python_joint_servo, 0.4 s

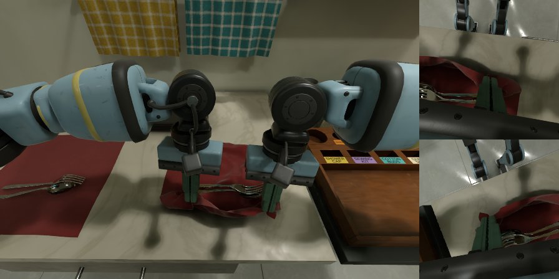R joints 133 35 -98 115 114 -87 85, 392 -118 854, -31 3 -95, 14 99 -1, 2. L joints 125 18 -88 101 -70 98 -104, 411 39 857, -32 5 -95, 13 99 0, 2. Torso joints 299. Base. Head 0 45. Camera 228 0 1202, 71 0 -71, 0 -100 0
right.servo_j([2.325, 0.614, -1.703, 2.001, 1.992, -1.513, 1.488])
right.gripper.move(0.002)
left.servo_j([2.177, 0.322, -1.528, 1.754, -1.229, 1.704, -1.814])
left.gripper.move(0.002)
torso.move(0.299)
base.move(0.000, 0.000, 0.000)
head.move(0.001, 0.784)

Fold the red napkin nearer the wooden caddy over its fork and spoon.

right.servo_j([2.273, 0.592, -1.695, 1.802, 2.106, -1.588, 1.382])
right.gripper.move(0.000)
left.servo_j([2.175, 0.216, -1.578, 1.455, -1.140, 1.800, -2.049])
left.gripper.move(0.000)
torso.move(0.300)
